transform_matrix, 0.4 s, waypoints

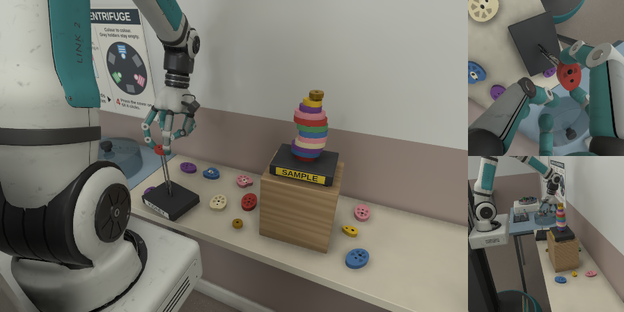R 423 150 174, -30 6 -95, -11 99 10, 41, tips 0 15 127, 41 -16 146, 24 36 146, -16 22 108, -26 -9 109. Camera -78 -296 523, 76 40 -51, 45 -89 -3
matrix: -0.946 -0.112 -0.304 0.423 -0.137 0.989 0.062 0.150 0.293 0.100 -0.951 0.174; gripper: 0.041; thumb: 0.000 0.015 0.127; index: 0.041 -0.016 0.146; middle: 0.024 0.036 0.146; ring: -0.016 0.022 0.108; little: -0.026 -0.009 0.109

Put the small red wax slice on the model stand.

matrix: -0.944 -0.116 -0.309 0.423 -0.140 0.989 0.056 0.151 0.298 0.096 -0.950 0.160; gripper: 0.037; index: 0.036 -0.008 0.145; middle: 0.025 0.028 0.145
